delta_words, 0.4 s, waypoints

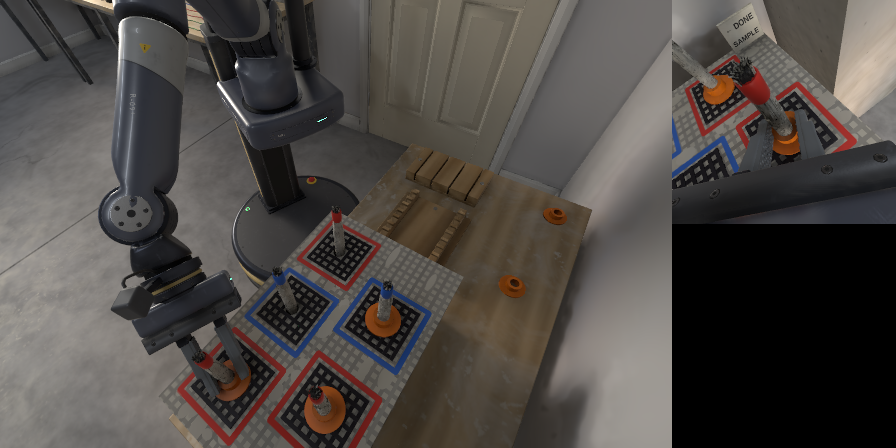R -165 422 94, 39 64 -66, -86 1 -50, 27. Base. Camera 609, -5 79 61, 100 6 0

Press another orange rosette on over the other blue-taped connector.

R right 0 tipaway 0 open 19 B500500500
